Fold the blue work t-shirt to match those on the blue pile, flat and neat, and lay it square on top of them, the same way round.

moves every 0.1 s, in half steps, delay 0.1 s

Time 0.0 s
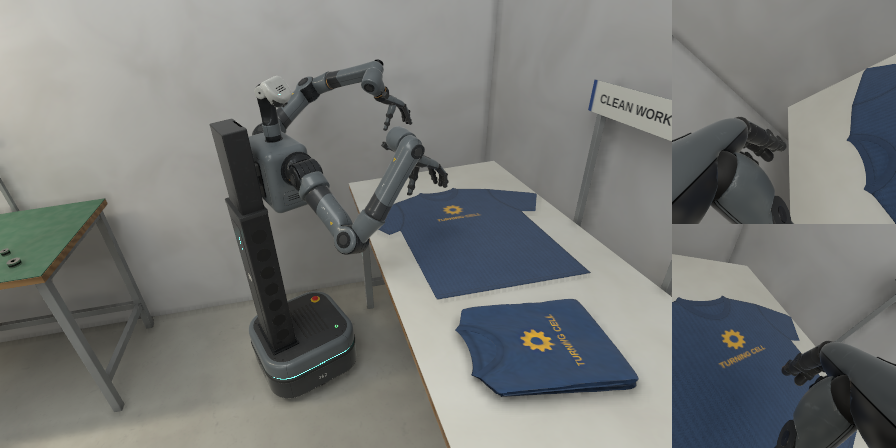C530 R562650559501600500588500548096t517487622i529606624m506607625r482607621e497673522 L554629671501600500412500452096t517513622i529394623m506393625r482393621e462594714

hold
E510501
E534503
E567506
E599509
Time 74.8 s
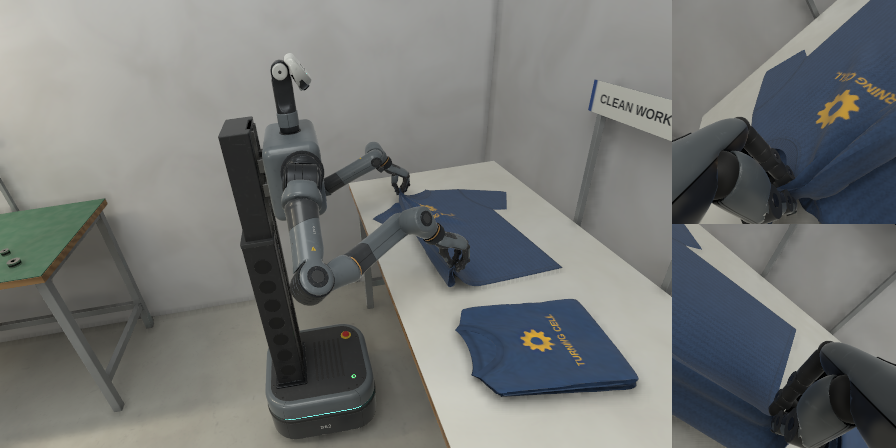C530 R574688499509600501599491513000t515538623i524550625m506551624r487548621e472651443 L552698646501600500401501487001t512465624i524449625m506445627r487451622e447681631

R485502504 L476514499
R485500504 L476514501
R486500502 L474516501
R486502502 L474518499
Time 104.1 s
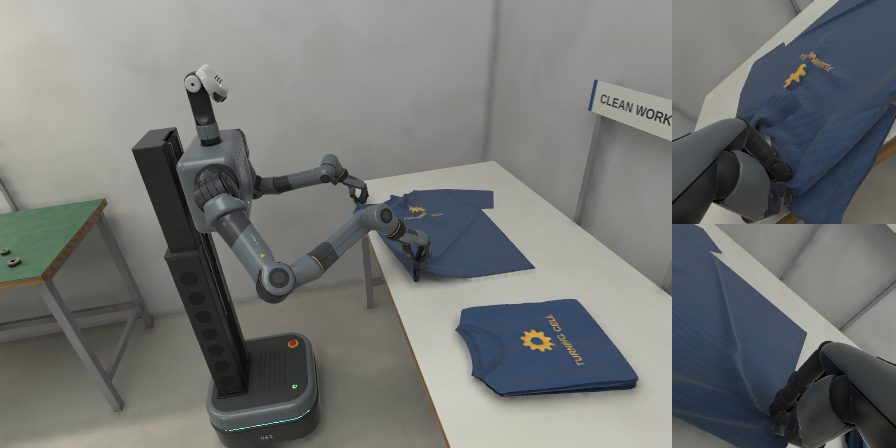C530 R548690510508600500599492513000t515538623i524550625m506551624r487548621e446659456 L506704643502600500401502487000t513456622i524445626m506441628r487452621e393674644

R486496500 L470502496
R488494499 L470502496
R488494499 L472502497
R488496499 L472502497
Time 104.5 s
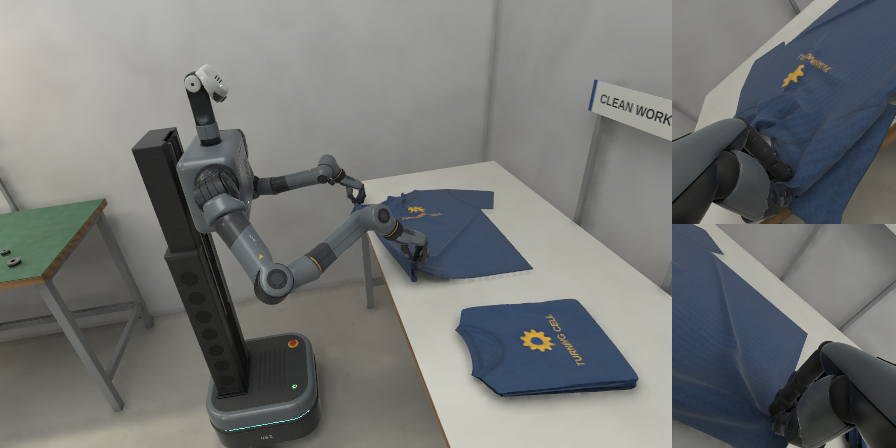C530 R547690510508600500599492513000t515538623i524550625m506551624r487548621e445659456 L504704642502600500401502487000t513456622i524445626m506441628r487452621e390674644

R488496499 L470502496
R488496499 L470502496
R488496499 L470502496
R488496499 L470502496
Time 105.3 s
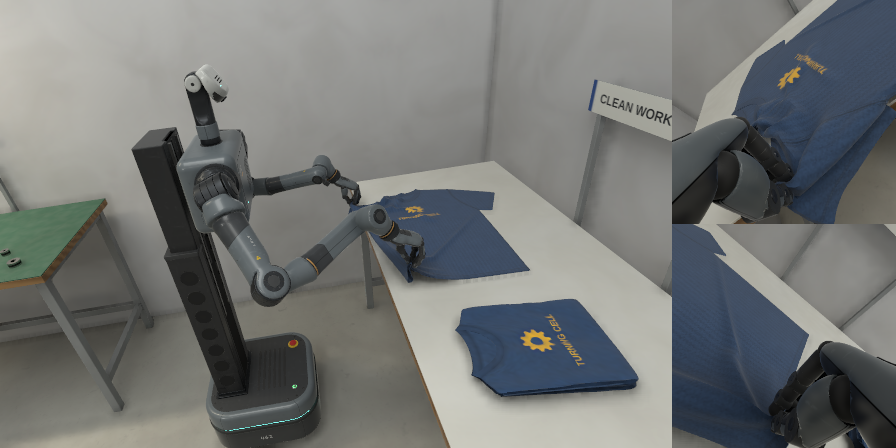C530 R543690510508600500599492513000t515538623i524550625m506551624r487548621e442660454 L498704642502600500401502487000t513456622i524445626m506441628r487452621e385673644

R488496499 L470502496
R488496499 L470502496
R488496499 L470502496
R488496499 L472502497
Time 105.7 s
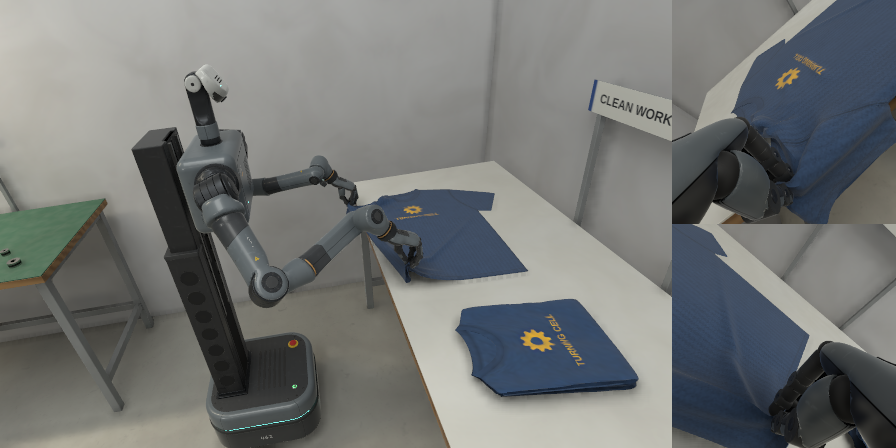C530 R542690510508600500599492513000t515538623i524550625m506551624r487548621e441660454 L495704641502600500401502487000t513456622i524445626m506441628r487452621e381673643

R488496499 L472502497
L476502497
hold
hold
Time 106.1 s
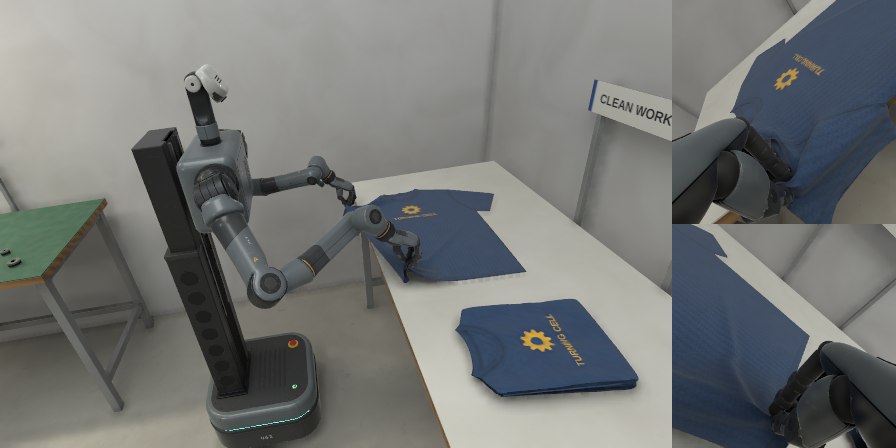C530 R541690510508600500599492513000t515538623i524550625m506551624r487548621e440660453 L493704641502600500401502487000t513456622i524445626m506440628r487452621e379673643

hold
hold
hold
hold
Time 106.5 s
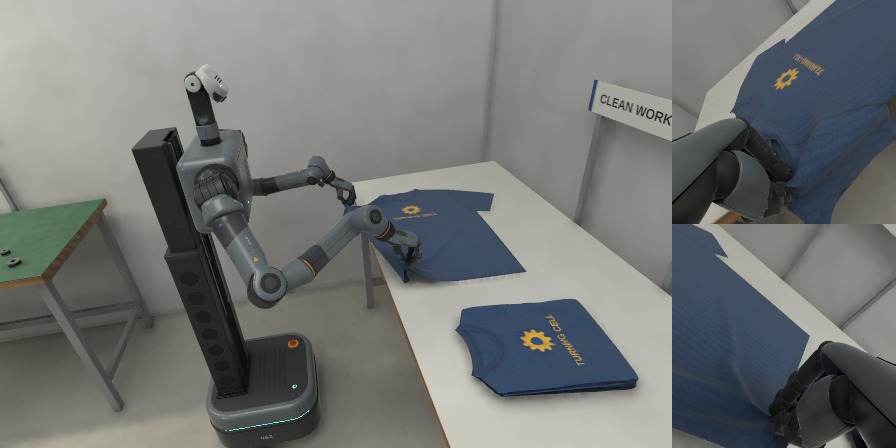C530 R541690510508600500599492513000t515538623i524550625m506551624r487548621e440660453 L493704641502600500401502487000t513456622i524445626m506441628r487452621e379673643

hold
hold
hold
hold
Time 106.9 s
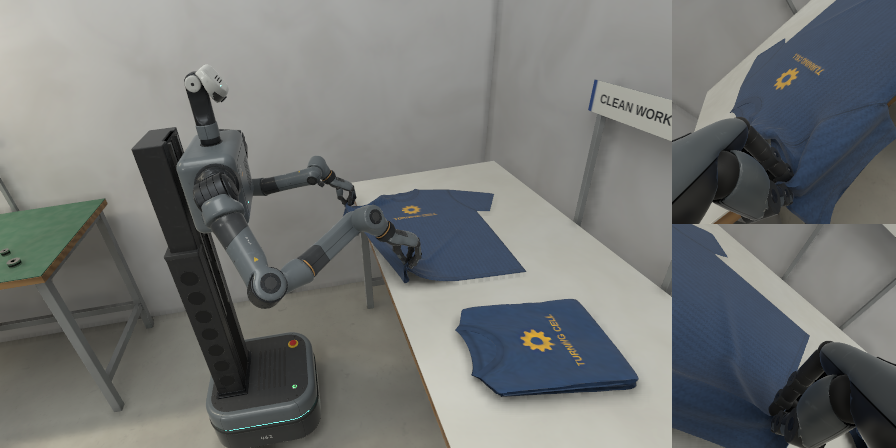C530 R541690510508600500599492513000t515538623i524550625m506551624r487548621e440660453 L493704641502600500401502487000t513456622i524445626m506441628r487452621e379673643

hold
hold
R492494497 L478502495500498504500
R493494495 L475502491500494504500
R491496495 L473502489500494504500
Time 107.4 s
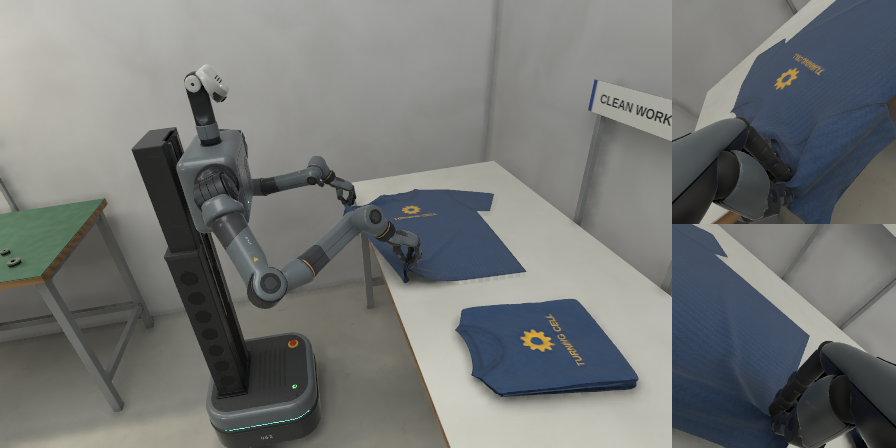C530 R541690510508600500599492513000t515538623i524550625m506551624r487548621e440660453 L493704641502600500401502487000t513456622i524445626m506441628r487452621e379673643

R491496495 L473502491499494506500
R493496495 L473502491499494506500
R493496495 L473502489498494504500
L473502489498494504500
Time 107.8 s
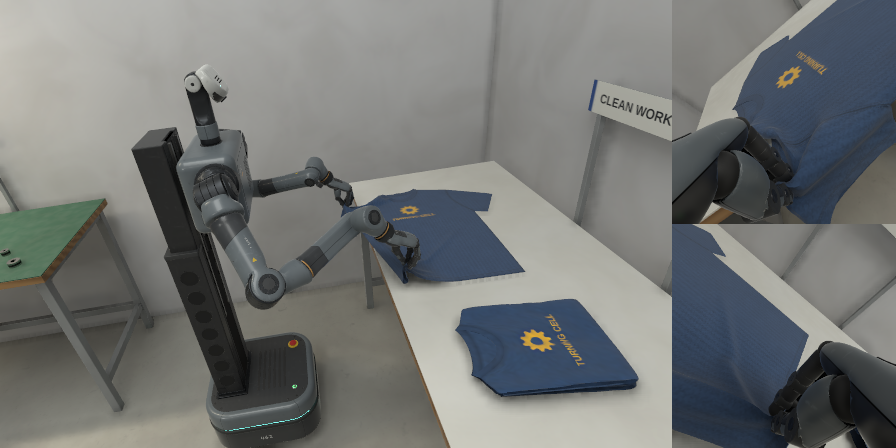C530 R540690509508600500599492513000t515538623i524550625m506551624r487548621e439660452 L491704639502600501402502483000t513456622i524445626m506441628r487452621e377674641

R493494495 L473502489500494504500
R491494495 L471504488500494504500
R491496495 L473504489500494504500
L473502489499494506500
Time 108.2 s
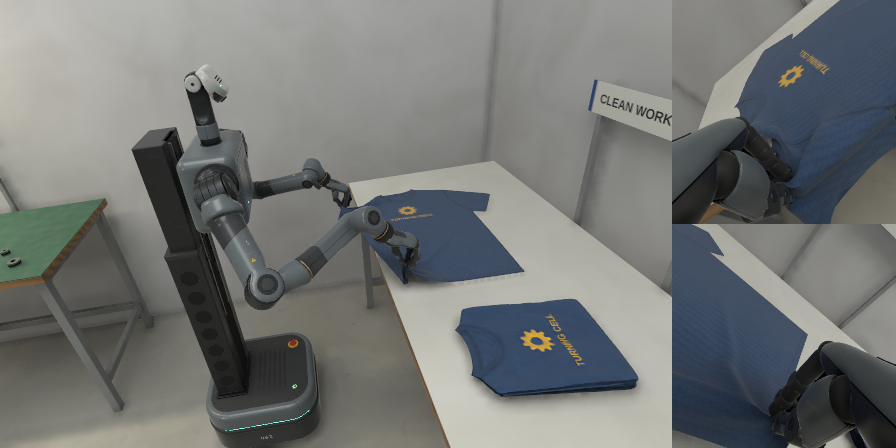C530 R539690508508600500599492513000t515538623i524550625m506551624r487548621e439660452 L488704638502600500402502479000t513456622i524445626m506441628r487452621e374674639

R493498495 L473502489499492506500
R491498495 L473504489
R491496495 L473502489500494504500
R493494495 L473502489500494504500
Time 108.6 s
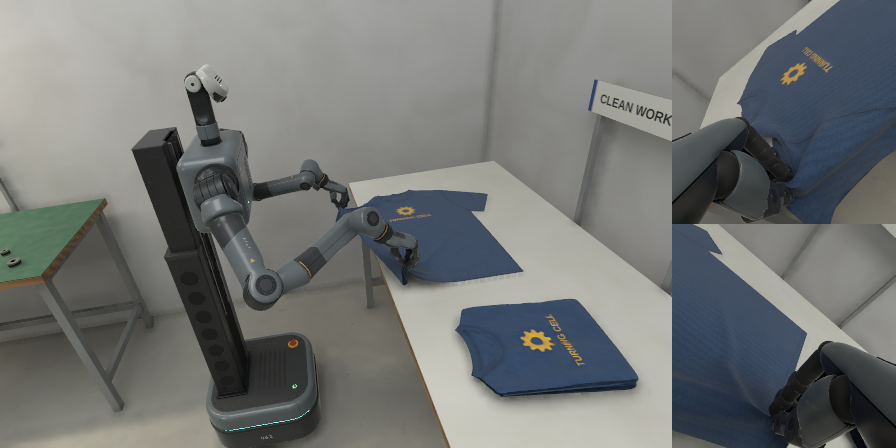C530 R539690508508600500599492513000t515538623i524550625m506551624r487548621e438660451 L486704636502600500403502475000t513456622i524445626m506441628r487452621e372675637

R493496495e499494492 L473502489500494504500
R493496495 L473502489498494504500
R493496495 L473502487498494504500
R493496495 L473504487499494506500
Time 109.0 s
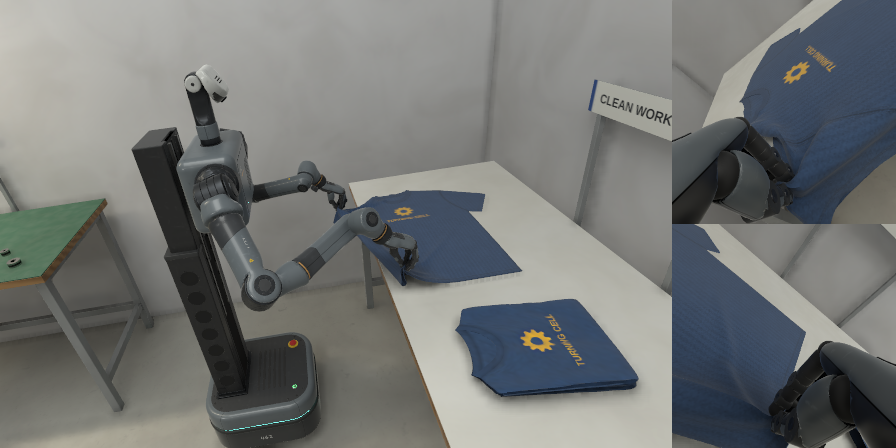C530 R538690507508600500599492513000t515538623i524550625m506551624r487548621e437659450 L483704635502600500404502471000t513456622i524445626m506441628r487452621e370675634

R493496495 L473504489499494506500
L477502491
hold
R494496499
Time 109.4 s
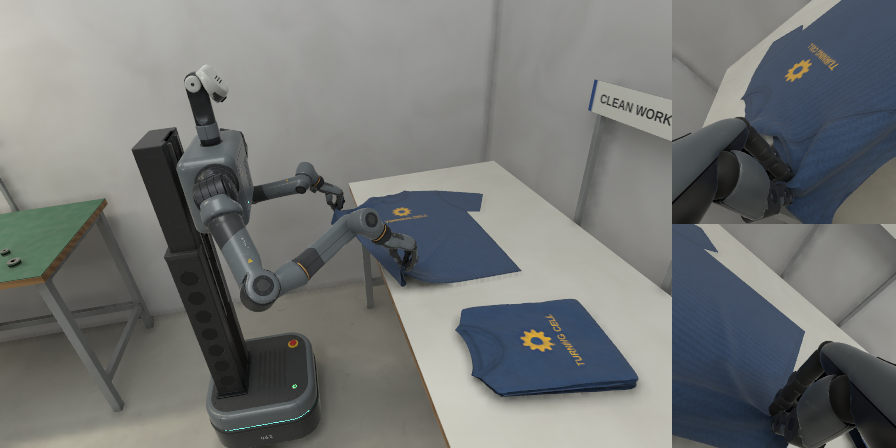C530 R538690506508600500599492513000t515538623i524550625m506551624r487548621e437659449 L481704633502600500405502467000t513456622i524445626m506440628r487452621e369675633

hold
hold
L485502494500498504500
hold
hold
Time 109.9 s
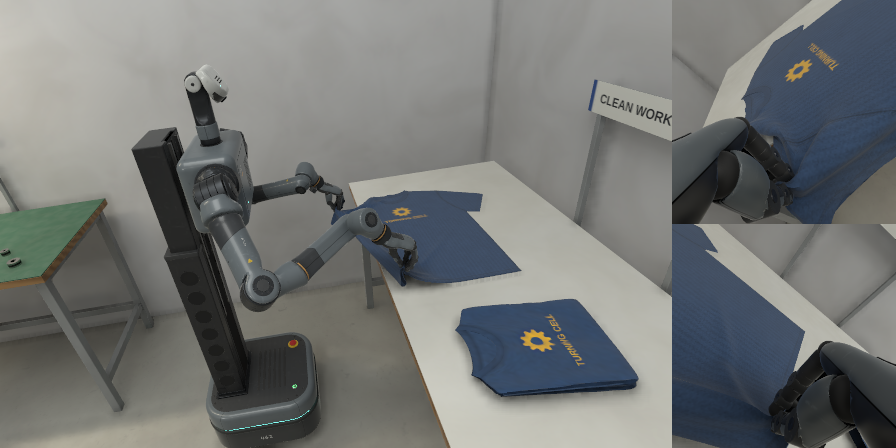C530 R537690506508600500599492513000t515538623i524550625m506551624r487548621e437659449 L481704633502600501406502467000t513456622i524445626m506441628r487452621e369675632

hold
L481502494
L477502493
L475502491
L477502491
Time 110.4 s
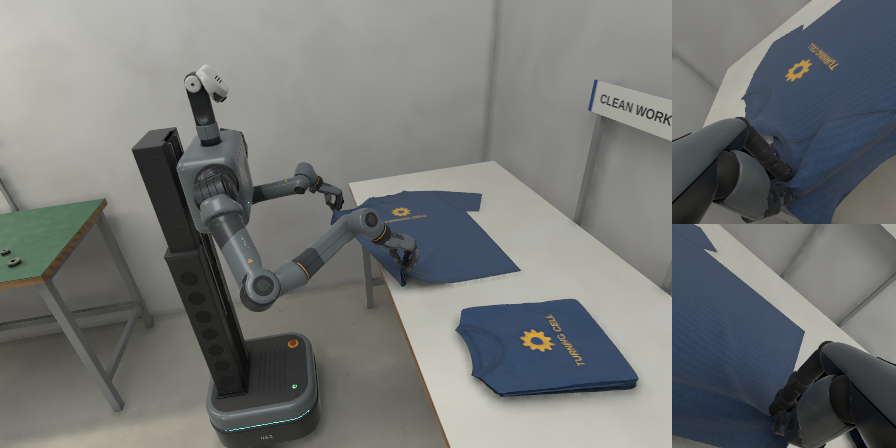C530 R537690506508600500599492513000t515538623i524550625m506551624r487548621e437659449 L480704633502600501406502467000t513456622i524445626m506441628r487452621e368675632

hold
L483502494
hold
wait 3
L481502494
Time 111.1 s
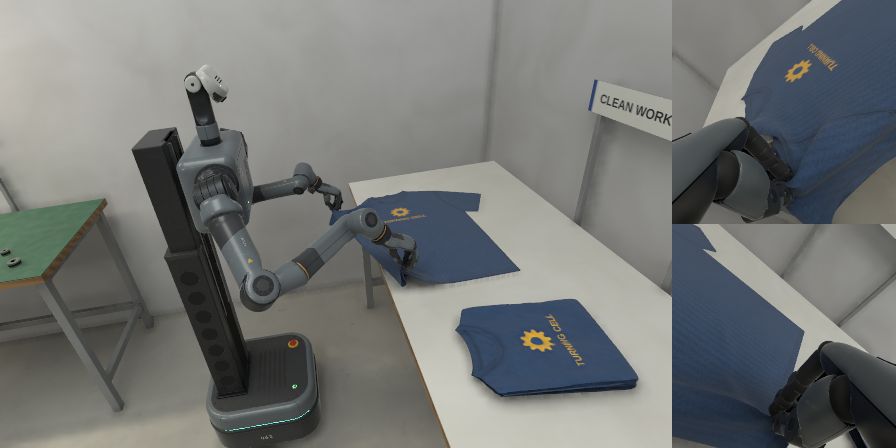C530 R537690506508600500599492513000t515538623i524550625m506551624r487548621e437659449 L479704632502600501406502467000t513456622i524445626m506441628r487452621e367675632

L477502491
L475502491
L475502491
hold
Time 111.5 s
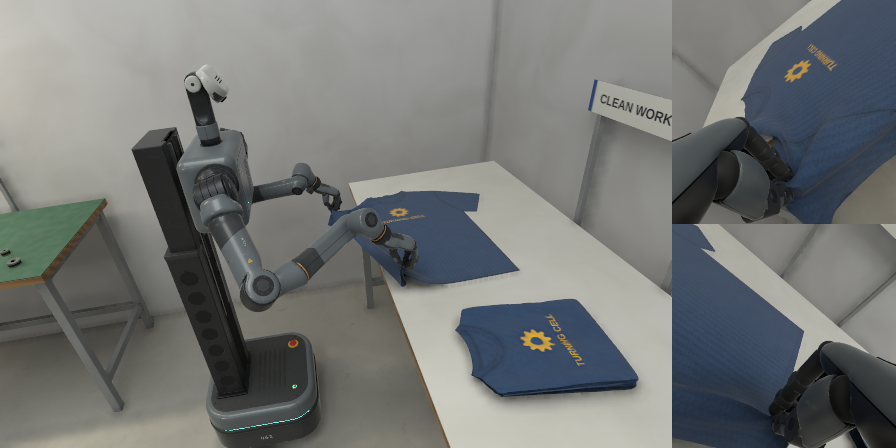C530 R537690506508600500599492513000t515538623i524550625m506551624r487548621e437659449 L478704632502600501406502467000t513456622i524445626m506441628r487452621e365674631

hold
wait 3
L481502492
L477502491
L477502491
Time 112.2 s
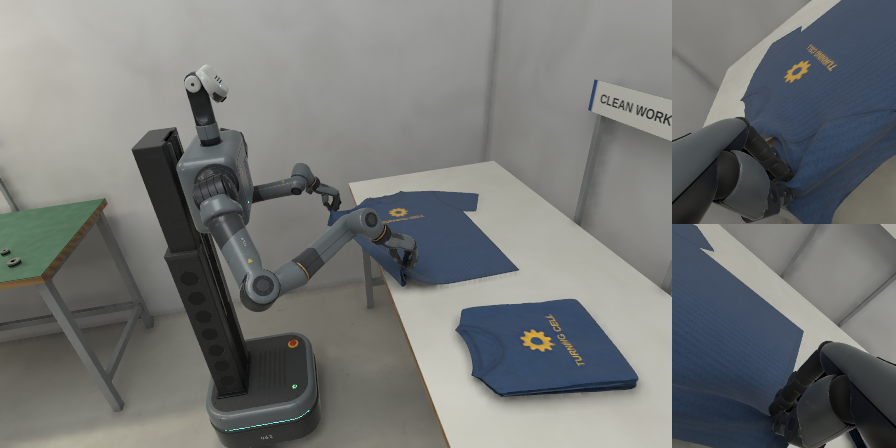C530 R537690506508600500599492513000t515538623i524550625m506551624r487548621e437659449 L477704631502600501406502467000t513456622i524445626m506441628r487452621e364674631

L481502492
L483502494
hold
hold
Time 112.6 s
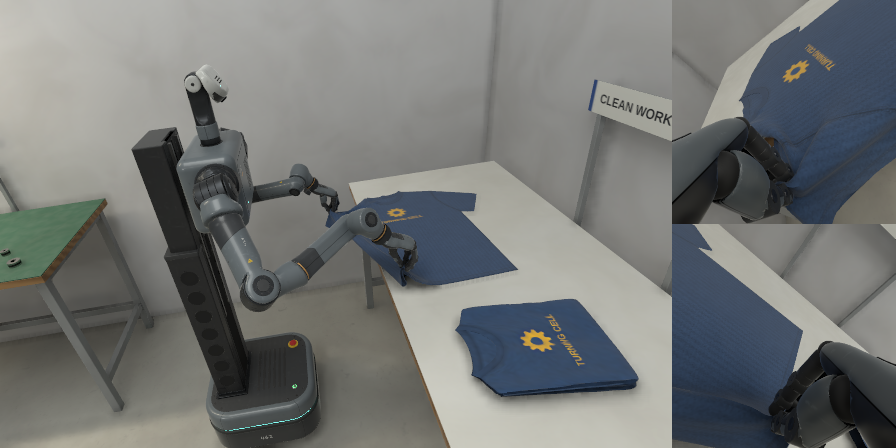C530 R537690506508600500599492513000t515538623i524550625m506551624r487548621e437659449 L475705631502600501406502467000t513456622i524445626m506441628r487452621e363674630

hold
hold
hold
hold
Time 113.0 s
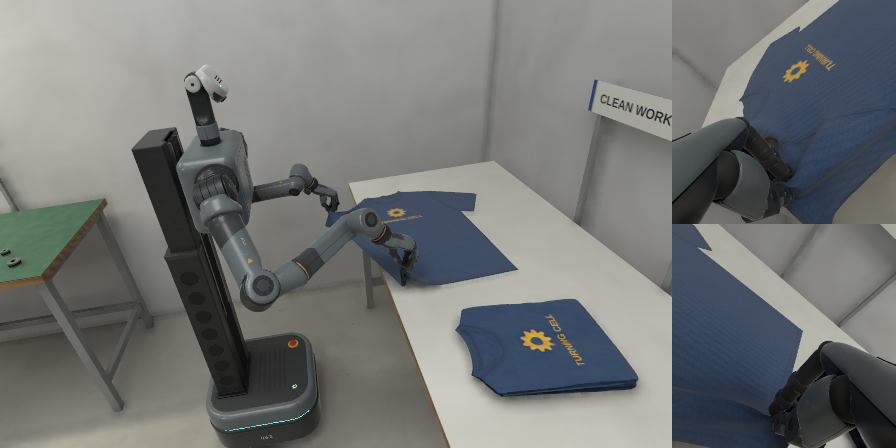C530 R537690506508600500599492513000t515538623i524550625m506551624r487548621e437659449 L475705631502600501406502467000t513456622i524445626m506441628r487452621e363673630

L481500494
L479500491
L477500489
L475502491
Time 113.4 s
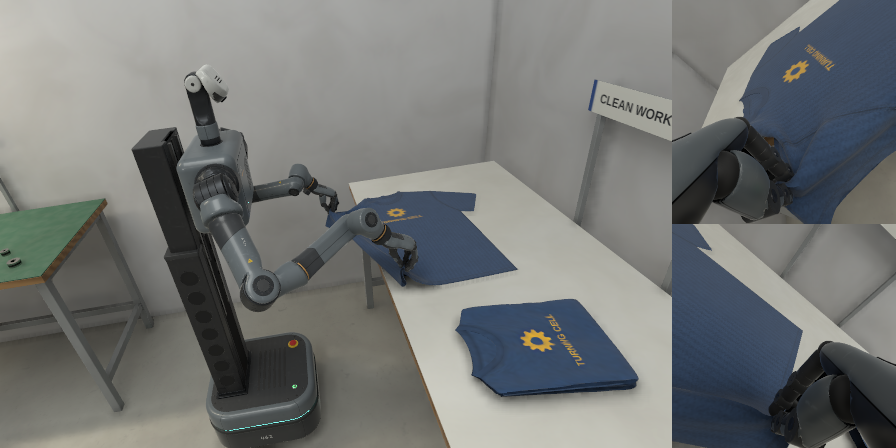C530 R537690506508600500599492513000t515538623i524550625m506551624r487548621e437659449 L475704630502600501406502467000t513456622i524444626m506440628r487452621e362673630

hold
hold
L485500494
hold
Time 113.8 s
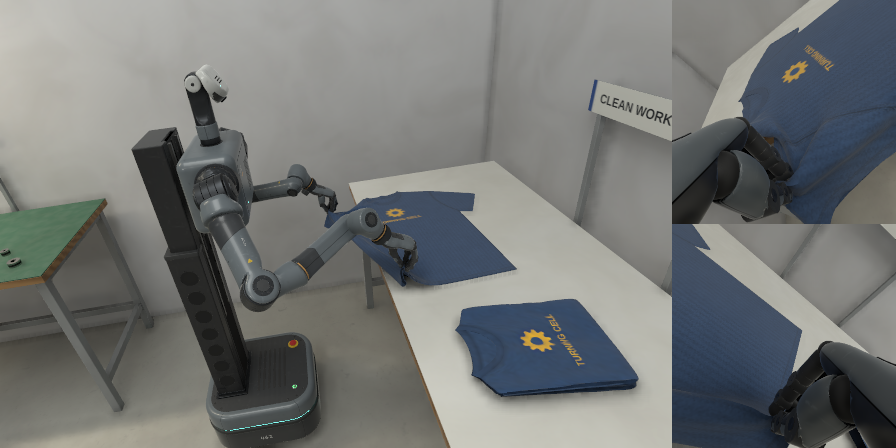C530 R537690506508600500599492513000t515538623i524550625m506551624r487548621e437659449 L473704630502600501406502467000t513455622i524443627m506439629r487452621e361673630

hold
hold
hold
hold
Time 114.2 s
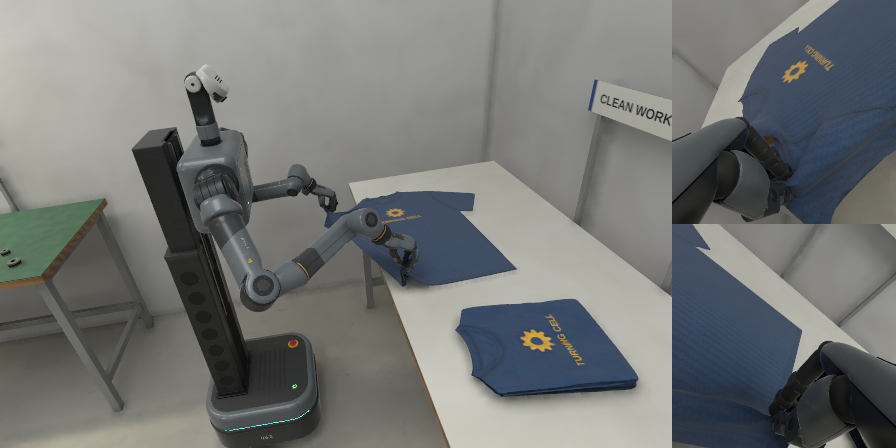C530 R537690506508600500599492513000t515538623i524550625m506551624r487548621e437659449 L473704630502600501406502467000t513455622i524443627m506439629r487452621e361673630

L481502492
L477500491
L475500491
L473502489
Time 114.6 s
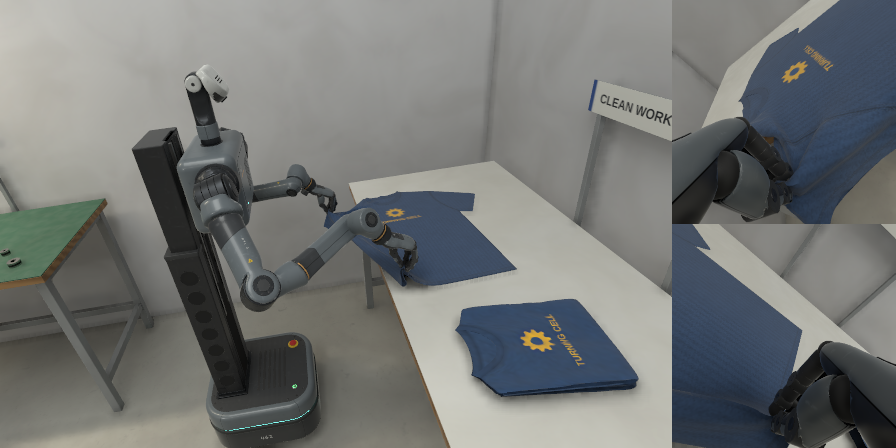C530 R538690506508600500599492513000t515538623i524550625m506551624r487548621e437659449 L473704630502600501406502467000t513455622i524443627m506439629r487452621e360673629

hold
Lt508472484
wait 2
L481494494
L483488494
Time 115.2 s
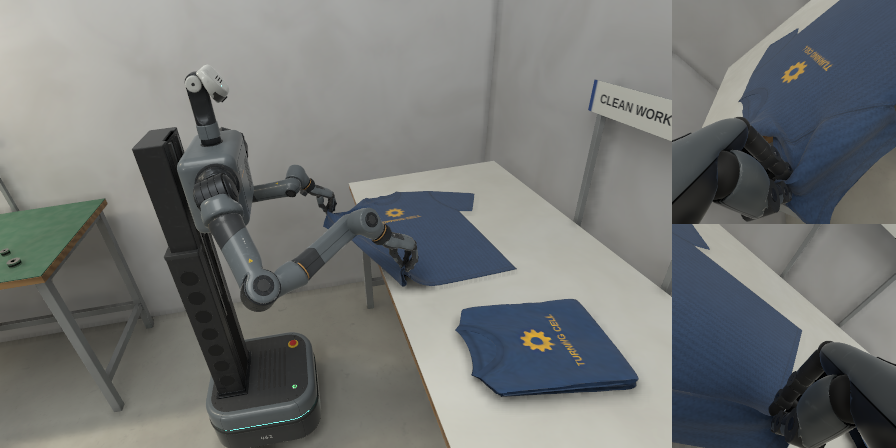C530 R538690506508600500599492513000t515538623i524550625m506551624r487548621e437659449 L472704629502600501406502467000t513453621i524442627m506437629r487452621e359672629

L485486492
L485486492
L485486494
L487484494
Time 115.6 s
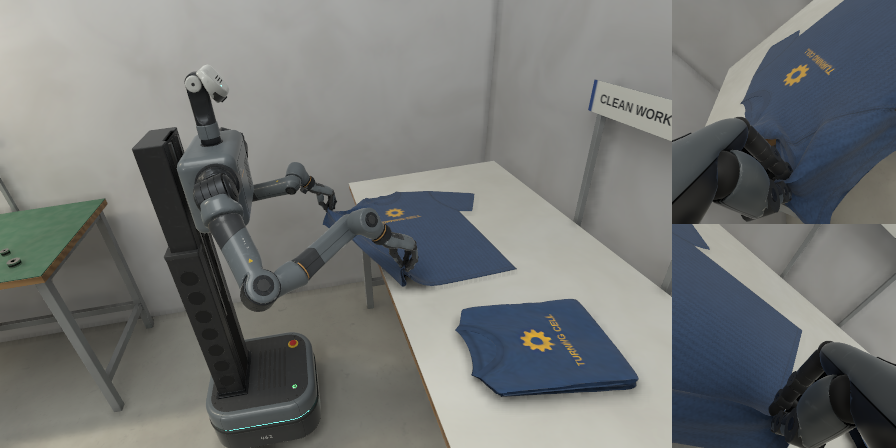C530 R538690506508600500599492513000t515538623i524550625m506551624r487548621e437659449 L472702629502600501406502467000t513453621i524442627m506437629r487452621e360672629

L487482494
L487482494e503496508
L489482495e505496511
L489482495e505500507
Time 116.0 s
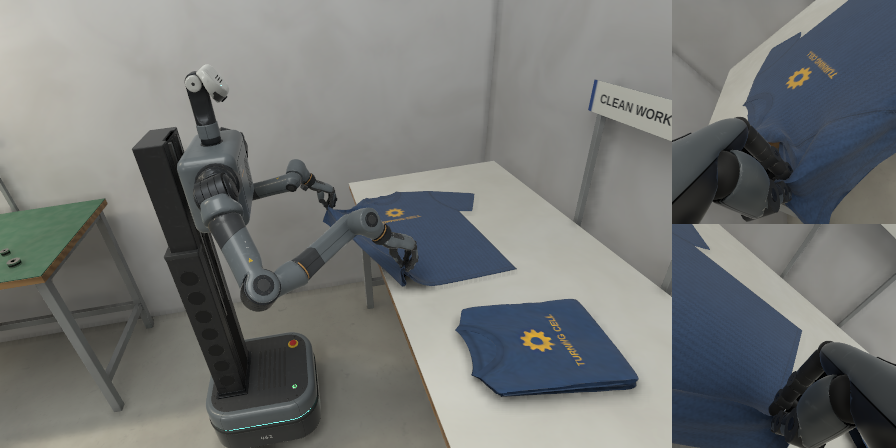C530 R538690506508600500599492513000t515538623i524550625m506551624r487548621e437658449 L473699629501600501406502467000t513453621i524442627m506437629r487452621e361673631

L489480495
L488480497
L491480495
L491478495
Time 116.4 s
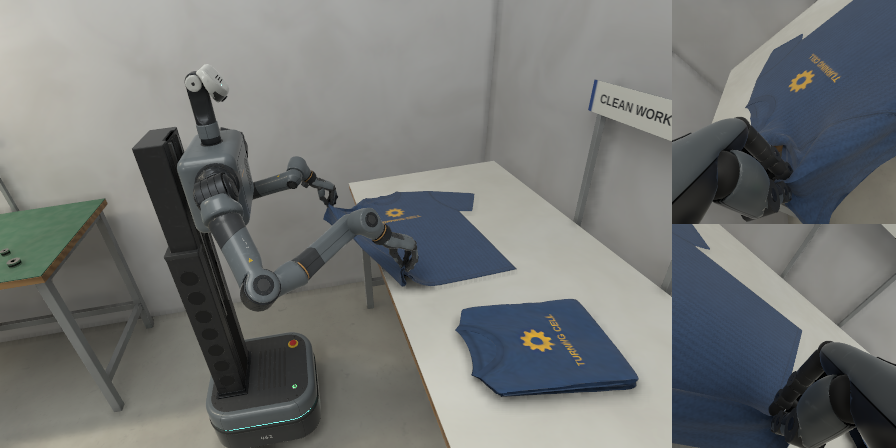C530 R538690506508600500599492513000t515538623i524550625m506551624r487548621e437658449 L474696630501600501406501467000t513453621i524442627m506437629r487452621e363673632

L491478495
L491478495
L493476495
L493476495
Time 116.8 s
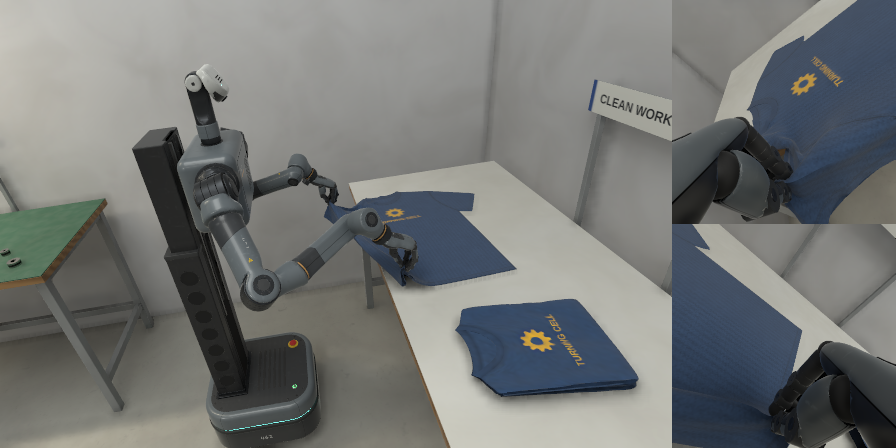C530 R538690506508600500599492513000t515538623i524550625m506551624r487548621e437658449 L475694630501600500406501467000t513453621i524442627m506437629r487452621e366674633

hold
L487486494
hold
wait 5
L481496492
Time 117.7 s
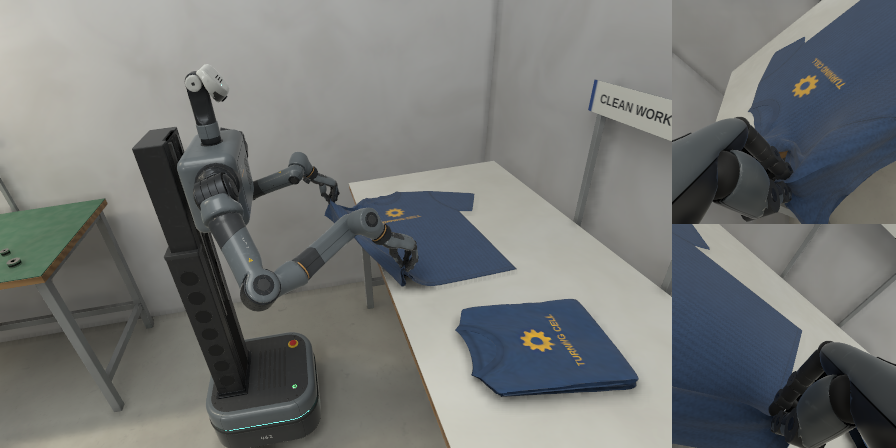C530 R538690506508600500599492513000t515538623i524550625m506551624r487548621e437658449 L476693631500600500406500467000t513453621i524442627m506437629r487452621e367674633

L477504491
L475508489
L475508489
L473510489
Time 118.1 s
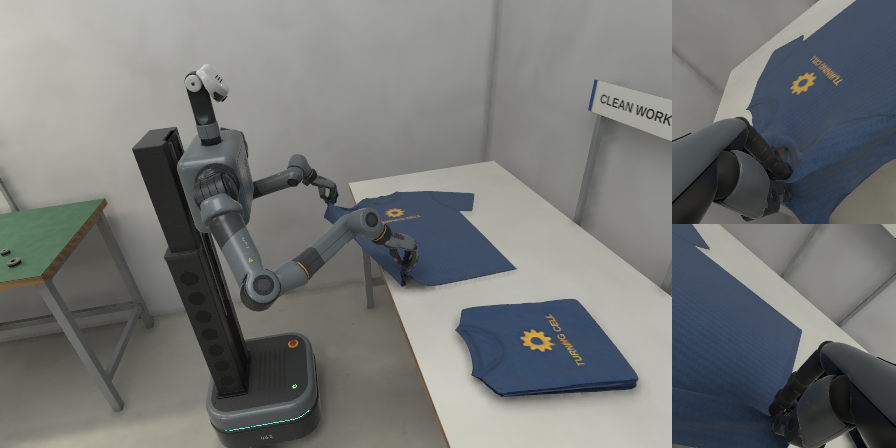C530 R538690506508600500599492513000t515538623i524550625m506551624r487548621e437658449 L475695630501600500406501467000t513453621i524442627m506437629r487452621e365673632

L473512489
L475514489
L475514491
L475516491
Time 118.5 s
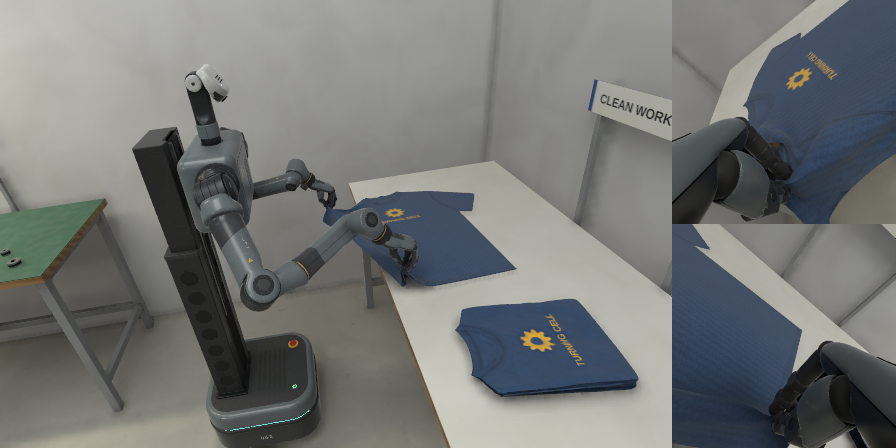C530 R538690506508600500599492513000t515538623i524550625m506551624r487548621e437658449 L473699629501600501406502467000t513453621i524442627m506437630r487452621e361672631

L475520491
L475520491
L475520491
L477524489
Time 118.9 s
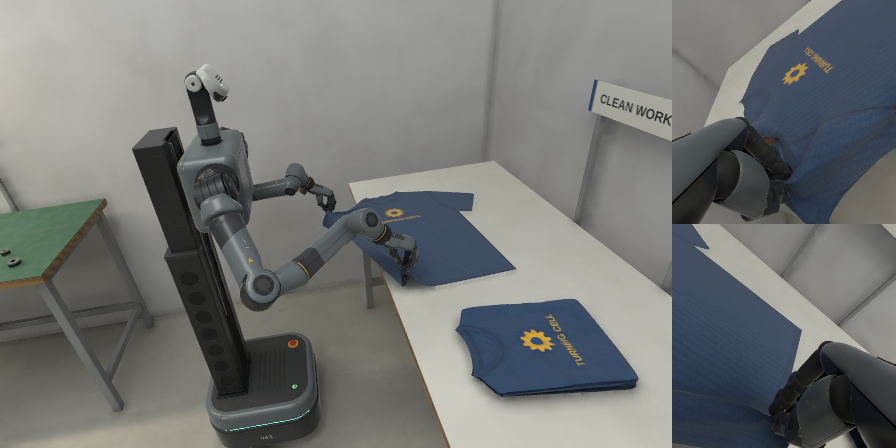C530 R538690506508600500599492513000t515538623i524550625m506551624r487548621e437658449 L472703629502600501406502467000t513453621i524442627m506436630r487452621e358671629

L477526491
L479526493
L479526493
L481528492
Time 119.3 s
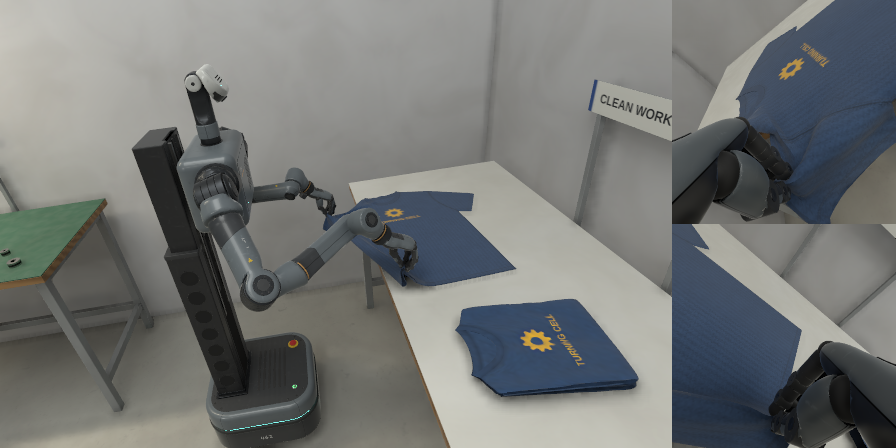C530 R538690506508600500599492513000t515538623i524550625m506551624r487548621e437658449 L471708629503600501406503467000t512453621i524442627m506436630r487452621e357671628

L483530494
L483530494
L483530494
L485532494
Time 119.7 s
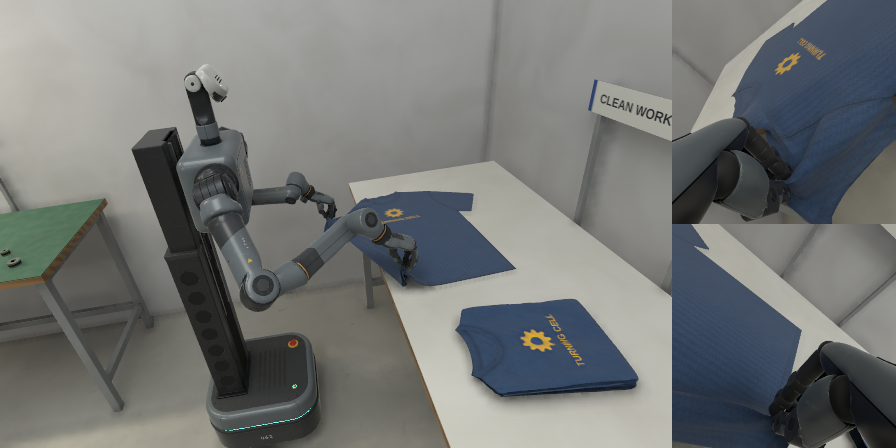C530 R537690506508600500599492513000t515538623i524550625m506551624r487548621e437658449 L471712629503600501406503467000t512453621i524442627m506436630r487452621e357671627

L485534494
L486534496
L488534497
L488536497
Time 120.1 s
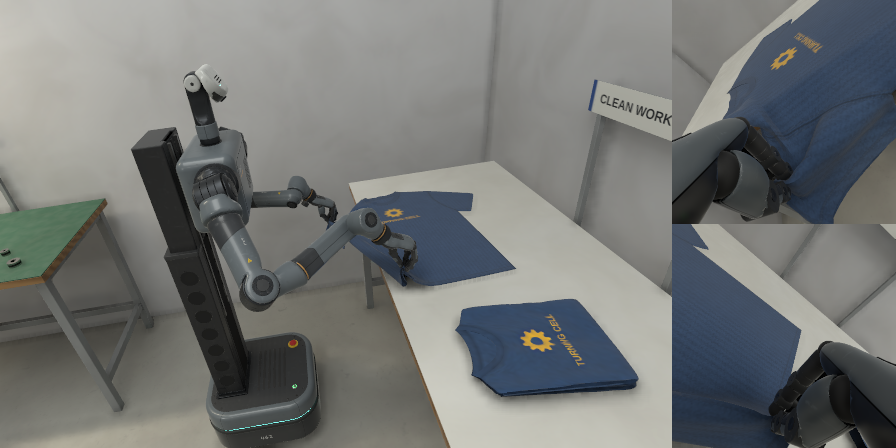C530 R537690506509600500599492513000t515538623i524550625m506551624r487548621e437658449 L472717629503600501406503467000t512453621i524442627m506436630r487452621e358672627

L488536497
L502522500
L510518503
R502500498 L508512501
